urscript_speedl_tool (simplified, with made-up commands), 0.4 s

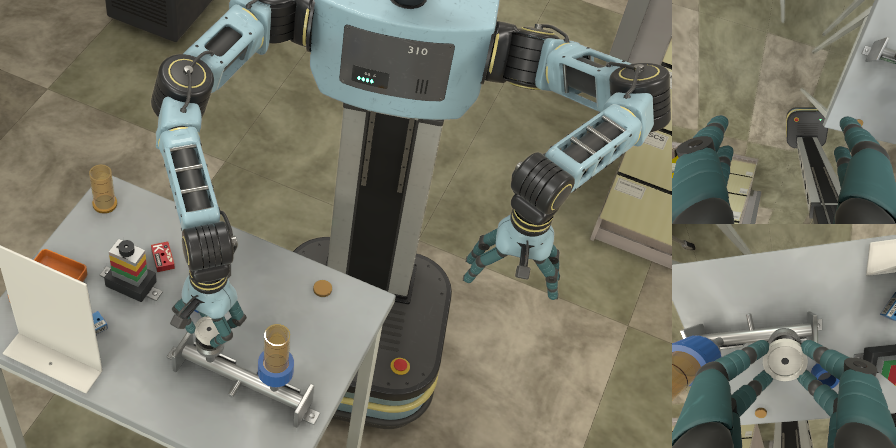R -103 1576 1026, 0 100 0, -86 0 52, 32, tips 19 -22 130, 19 25 131, -19 22 131, -19 -20 130. L 370 1395 1024, 0 100 0, -98 0 19, 112, tips 19 66 131, 19 -66 131, -19 -66 131, -19 66 131. Base. Camera 1720, 5 78 62, 100 -7 0

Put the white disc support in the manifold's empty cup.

right: speedl(in_tool([-0.003, -0.002, 0.025, 0.00, 0.00, 0.00]), a=5)
right: rq_move(217)
right: set_thumb([0.000, 0.000, 0.000])
right: set_index([0.000, 0.000, 0.000])
right: set_middle([0.000, 0.000, 0.000])
right: set_ring([0.000, 0.000, 0.000])
left: speedl(in_tool([0.000, 0.000, 0.000, 0.00, 0.00, 0.00]), a=5)
left: rq_move(0)
left: set_thumb([0.000, 0.000, 0.000])
left: set_index([0.000, 0.000, 0.000])
left: set_middle([0.000, 0.000, 0.000])
left: set_ring([0.000, 0.000, 0.000])
set_base([0.000, 0.000, 0.000])
